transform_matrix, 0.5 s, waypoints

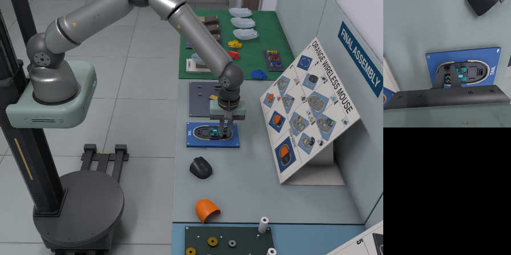R 628 -147 835, 0 1 -100, -100 0 0, 12. Base. Camera 494 -1045 1648, 2 75 -66, 100 0 2
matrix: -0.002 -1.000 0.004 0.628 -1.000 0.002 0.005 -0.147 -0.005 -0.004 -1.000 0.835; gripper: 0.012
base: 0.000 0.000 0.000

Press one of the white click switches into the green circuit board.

matrix: -0.001 -1.000 -0.004 0.628 -1.000 0.001 -0.003 -0.147 0.003 0.004 -1.000 0.837; gripper: 0.009
